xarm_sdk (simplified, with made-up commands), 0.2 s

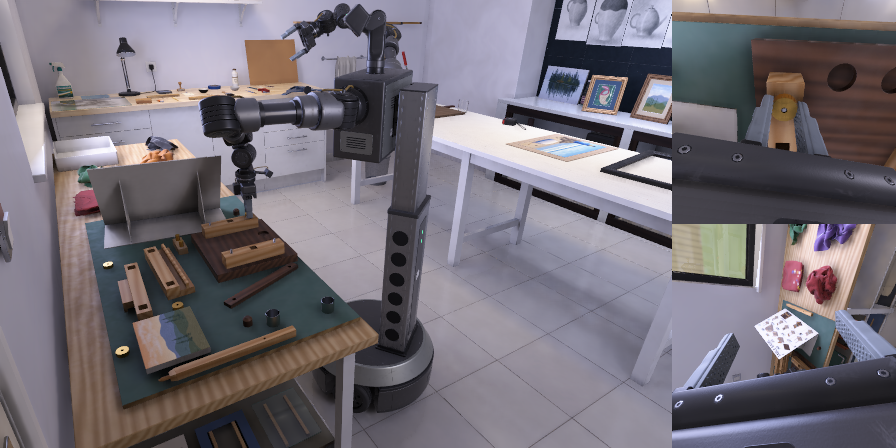R 549 -282 592, 60 62 -50, -1 -63 -78, 110. L 371 362 94, 0 0 -100, -69 73 0, 25. Base. Camera -467 1546 736, 35 -83 -43, -92 -40 1
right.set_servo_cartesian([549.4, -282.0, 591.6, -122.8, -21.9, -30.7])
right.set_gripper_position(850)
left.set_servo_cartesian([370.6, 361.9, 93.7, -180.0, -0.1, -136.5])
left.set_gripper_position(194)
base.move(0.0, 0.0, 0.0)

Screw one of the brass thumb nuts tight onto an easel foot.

right.set_servo_cartesian([549.7, -282.3, 591.4, -122.8, -21.9, -30.7])
left.set_servo_cartesian([370.2, 360.6, 93.6, -179.9, -0.2, -136.5])
left.set_gripper_position(310)
